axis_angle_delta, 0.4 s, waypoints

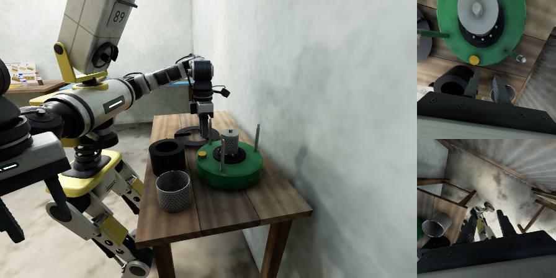R 229 -410 1056, 0 0 -100, -57 -82 0, 45. L 406 32 1004, 0 0 -100, 34 -94 0, 30. Base. Camera 504 -573 1290, -12 88 -45, 99 13 -1

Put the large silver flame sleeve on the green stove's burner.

right position: 0.0 0.0 0.0
left position: -10.1 -8.6 -9.0; rotation: -0.38 0.92 0.06 0.2
base: 0.0 0.0 0.0
